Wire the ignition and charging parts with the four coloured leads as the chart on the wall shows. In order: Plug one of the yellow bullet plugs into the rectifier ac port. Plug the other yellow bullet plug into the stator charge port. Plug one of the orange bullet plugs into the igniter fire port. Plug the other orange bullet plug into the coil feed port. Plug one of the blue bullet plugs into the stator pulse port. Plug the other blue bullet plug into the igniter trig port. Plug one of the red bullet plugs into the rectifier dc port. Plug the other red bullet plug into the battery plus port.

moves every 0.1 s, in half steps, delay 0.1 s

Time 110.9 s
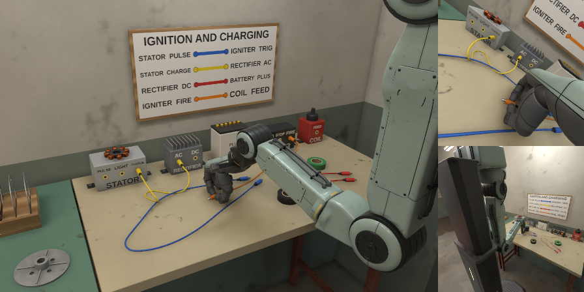C525 R500642468494600501453496588000t522543627i525566630m508553584r487548574e575600376

Rm500500496r500501497
hold
R500498500m500500497r500501497
R500490500
R500480500m500501498r500501498
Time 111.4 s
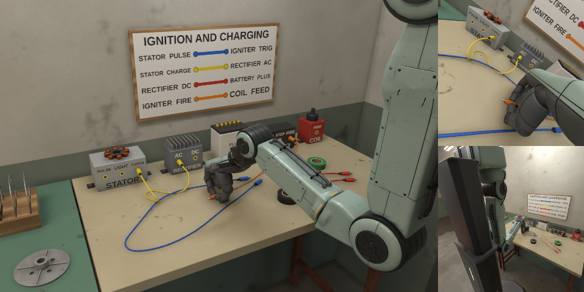C525 R500642468494600501453496588000t522543627i525566630m508552579r487549570e575600376

R500466500
R502454502m500501498r500502499
R511444508500504502500
R521438516500512502500
R541438531499520504500
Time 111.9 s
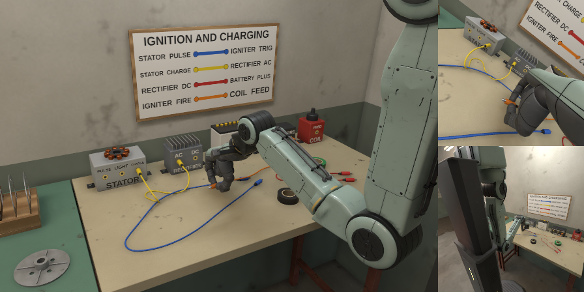C525 R501632469493600501454496589000t522543627i525566630m508554576r487551568e573601378

R562442545499528506500
R580454557500536508500
R593470565502542511500
R602486571502546511500
R606494574504548509500
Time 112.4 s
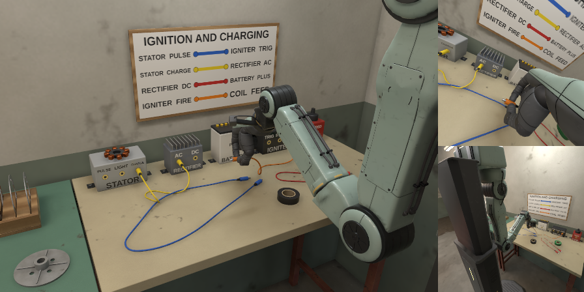C525 R519618482486599504482494598000t522543627i525566630m508554575r487552568e571601381

R608500574505548507500
R608504574507548507500
R607502576509548508500
R607502576509548508500
R607502576509548506500
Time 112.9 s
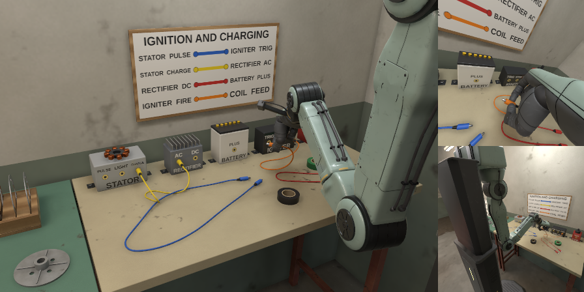C525 R548617503480597515527491596000t522543627i525566630m508554575r487552568e571600387

R606502574509548506500
R604502574509550504500
R605502576512550502500
R603508576512548502500
R602516573512546502500
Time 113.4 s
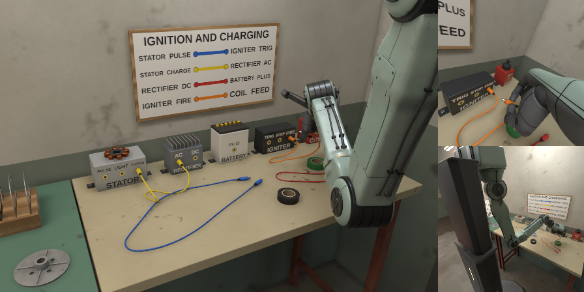C525 R577617525484594531567487573000t522543627i525566630m508554575r487552568e572598401

R593528567510544500500
R579540563510540500500
R559544553508532500500
R537540538506522499500
R520528522505514497500
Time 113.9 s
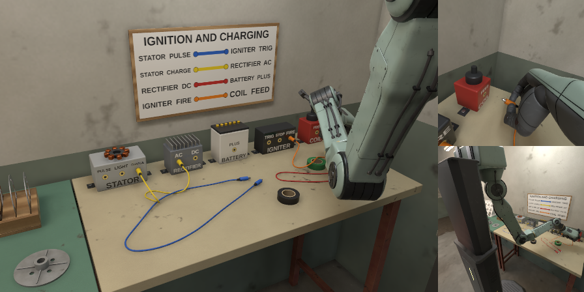C525 R600625543496590543589485542000t522543627i525566630m508554575r487552568e574593418

R508514512502508498500
R501506504
Rt505524487i506476483
hold
hold
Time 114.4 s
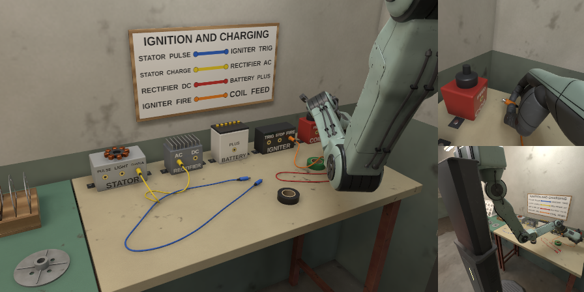C525 R603629547499589545592483535000t522543627i525566630m508554575r487552568e574591421

R498500502498500498500
R497502505495502497500
R493504515485504495500
R489506522475506491500
R486508528471508490500
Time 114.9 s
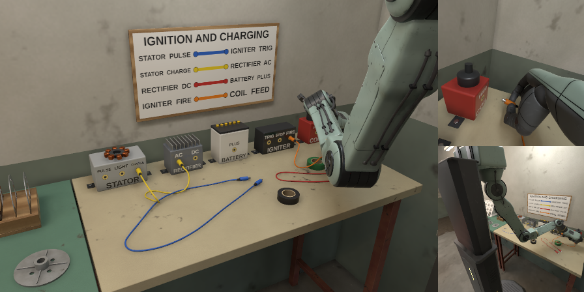C525 R603630548502592540592483535000t522544628i525566631m508554575r487552568e573590425

R486508530469510490500
R486506530471508490500
R486502528477506493500
R487500522486504497500
R490498518494502499500
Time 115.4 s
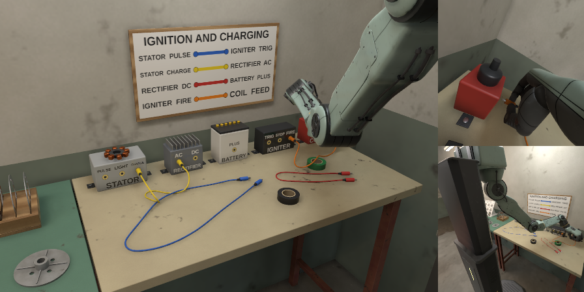C525 R599632555513598514593483532000t522544628i525566631m508554575r487552568e569575447

R491500515
R491498515502502500500
R491498513502504500500
R491498516500506500500
R491500516
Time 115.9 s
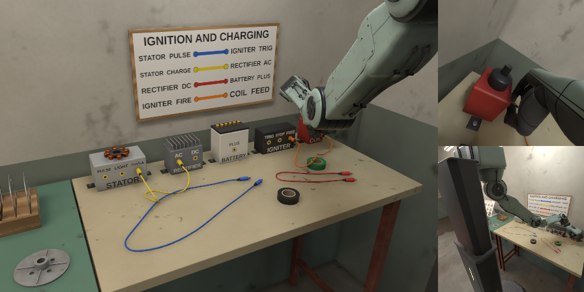C525 R597632558514598512594483530000t521544628i525566631m508554575r487552568e568568454

R491498516502504500500
hold
R494498511
R494500511
hold
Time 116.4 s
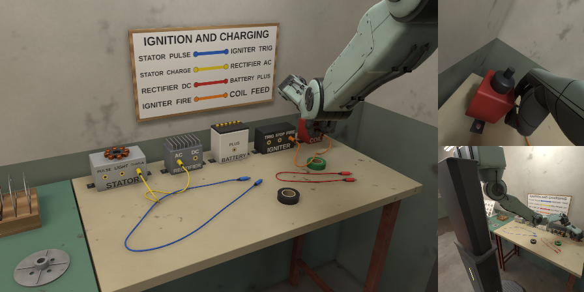C525 R597632560514598512595483526000t520544628i525566631m508554575r487552568e567564457

hold
R495500507500496500500
R497500504500494500500t508523486i506476481
R500502502500494500500
R500502498498494500500
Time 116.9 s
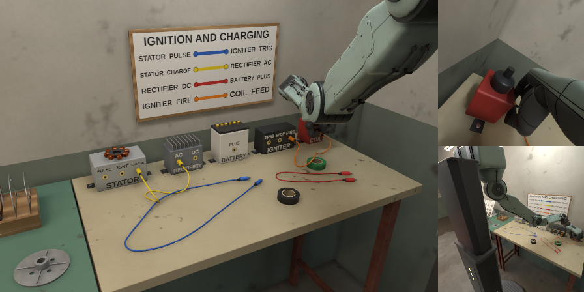C525 R597632560513598512594484529000t521544628i525566631m508554575r487552568e567566456

R500502498498494500500
hold
hold
R500502500t504518491i504481487
R500500500t501506497i501493496
Rt500499500i500499500
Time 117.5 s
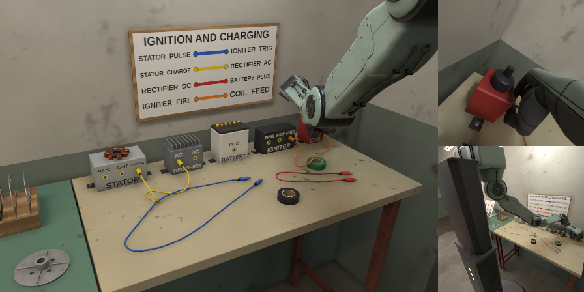C525 R597632559513598512593484532000t522543628i525566631m508554575r487552568e568568454

R500498500i500501500
R500500498
R501500496t500500499i500501499
R502490492t500498499i499502499
R499480485t500492502i499508499m500499504r500499503
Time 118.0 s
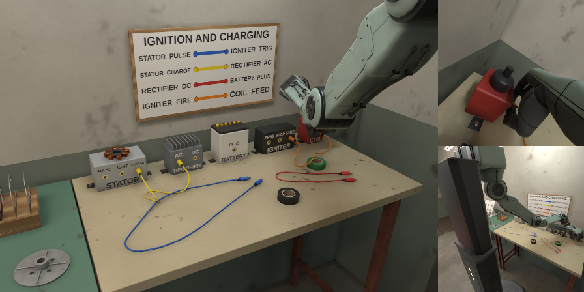C525 R597632559513598512593484532001t522541628i525569631m508554575r487552568e568568453

R490468469500502500500t500489501i498512500m500499507r500499506
R477460453500504500500t501492501m499501508r500499506
R460464435500506502500t500497500i499505500m499500507r500499507
R444470422497508504500t500501500m500500507r500498505
R431480415497510504500r500498505
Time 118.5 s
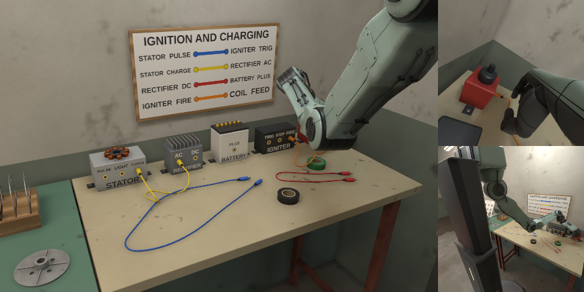C525 R591623546512599511595485529016t522532629i523581630m508553585r487550576e566578443

R421490413497512504500m500500504
R418496412495512503500
R415498414495510505500
R415500414497512505500
R415502414497510505500
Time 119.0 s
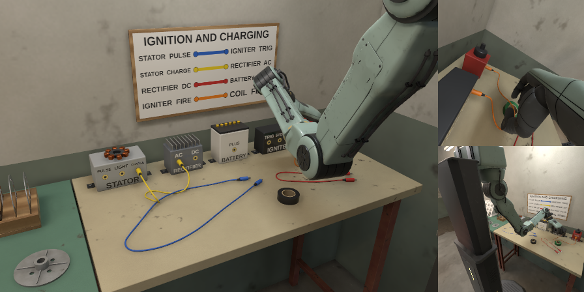C525 R569620522509599509597489519015t522533629i523581630m508553590r487548579e559587428

R415502414505504505500
R415502414515496507500
R418508412518492510500
R421514415516492511500
R426526422512496513500
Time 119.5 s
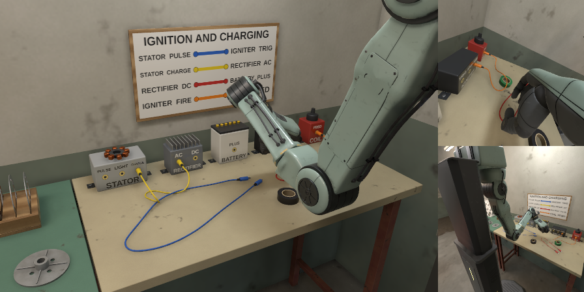C525 R546621498503598520598493519015t522533629i523581630m508553590r487548579e556595408

R434536432507498514500
R451536447504500511500
R467530463500500508500
R482520480499500506500
R493510495
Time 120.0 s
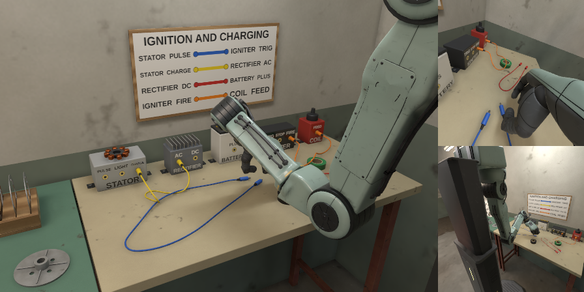C525 R532629483494596526598501520015t522533629i523581630m508553590r487548579e560599395

R496504499
hold
hold
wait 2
R502502500
Re502488498
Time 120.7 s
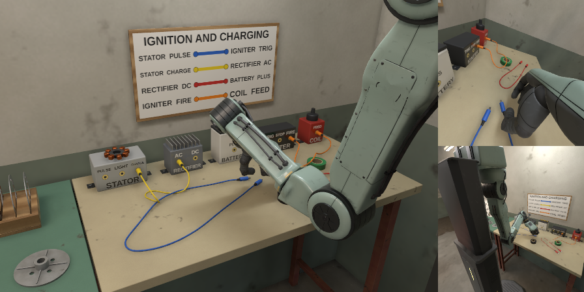C525 R532630483493596525598502520015t522533629i523581630m508553590r487548579e560599394

Re503478496
Re503474496
Re505472495
Re505468495
Re503464495
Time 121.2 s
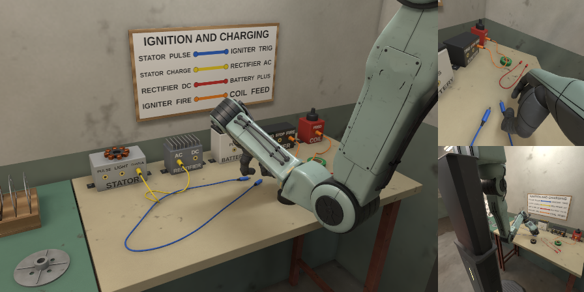C525 R532630483493596525598502520015t522533629i523581630m508553590r487548579e561593393

Re503462496
Re503460496
Re503460496
Re502460498
Re500460498
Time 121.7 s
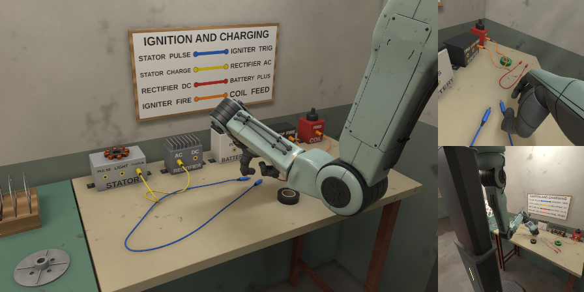C525 R532630483493596525598502520015t522533629i523581630m508553590r487548579e562583392

Re500460500
Re500464500
Re500470500
R500498500e500476500
Re500480502
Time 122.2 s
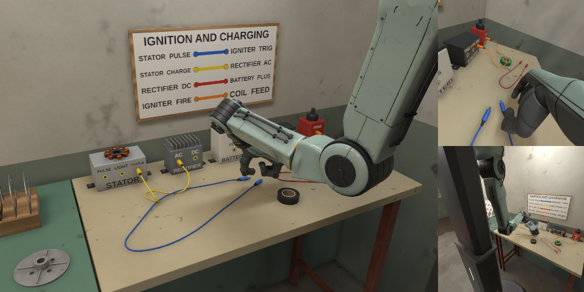C525 R532631483493596525598502520015t522533629i523581630m508553590r487548579e562572392

hold
R500498500e500492500
hold
hold
hold
